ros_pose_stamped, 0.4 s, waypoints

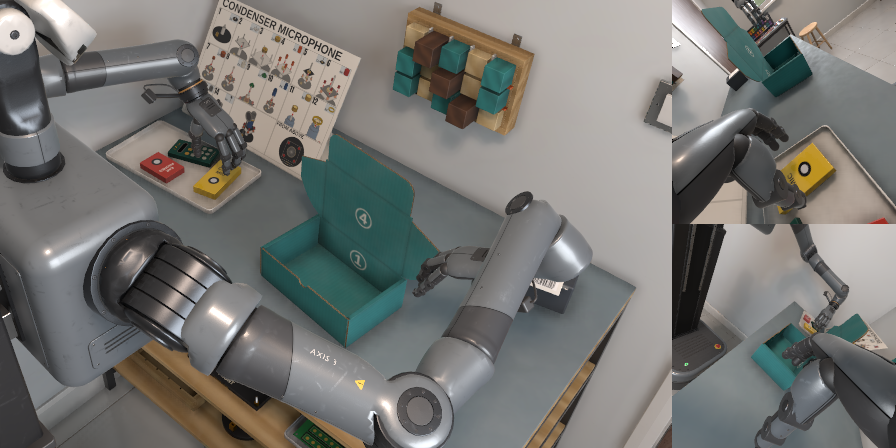R 512 -344 178, -2 10 -100, -15 98 10, 96, tips 17 -13 122, 29 105 124, 6 107 125, -18 107 121. L 564 309 76, -1 0 -100, -18 98 0, 70, tips 16 -2 124, 27 -90 126, 6 -87 125, -16 -88 122. Camera -245 -700 1059, 58 47 -67, 67 -73 7
right_pose: {position: {x: 0.5116, y: -0.3443, z: 0.1782}, orientation: {x: 0.078, y: -0.996, z: -0.050, w: 0.004}}
right_gripper: {position: 0.0960}
right_thumb: {thumb_x: 0.0172, thumb_y: -0.0133, thumb_z: 0.1217}
right_index: {index_x: 0.0289, index_y: 0.1049, index_z: 0.1239}
right_middle: {middle_x: 0.0056, middle_y: 0.1067, middle_z: 0.1250}
right_ring: {ring_x: -0.0180, ring_y: 0.1071, ring_z: 0.1209}
left_pose: {position: {x: 0.5638, y: 0.3089, z: 0.0762}, orientation: {x: 0.088, y: -0.996, z: 0.000, w: 0.003}}
left_gripper: {position: 0.0698}
left_thumb: {thumb_x: 0.0159, thumb_y: -0.0022, thumb_z: 0.1240}
left_index: {index_x: 0.0275, index_y: -0.0901, index_z: 0.1259}
left_middle: {middle_x: 0.0056, middle_y: -0.0869, middle_z: 0.1253}
left_ring: {ring_x: -0.0162, ring_y: -0.0877, ring_z: 0.1223}

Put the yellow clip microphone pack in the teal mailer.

right_thumb: {thumb_x: 0.0170, thumb_y: -0.0134, thumb_z: 0.1217}
right_index: {index_x: 0.0286, index_y: 0.1058, index_z: 0.1235}
right_middle: {middle_x: 0.0056, middle_y: 0.1070, middle_z: 0.1250}
right_ring: {ring_x: -0.0178, ring_y: 0.1070, ring_z: 0.1215}
left_pose: {position: {x: 0.5685, y: 0.3102, z: 0.0671}, orientation: {x: 0.132, y: -0.991, z: 0.001, w: 0.001}}
left_gripper: {position: 0.0741}
left_thumb: {thumb_x: 0.0171, thumb_y: -0.0013, thumb_z: 0.1238}
left_index: {index_x: 0.0279, index_y: -0.0918, index_z: 0.1259}
left_middle: {middle_x: 0.0056, middle_y: -0.0922, middle_z: 0.1241}
left_ring: {ring_x: -0.0168, ring_y: -0.0922, ring_z: 0.1212}
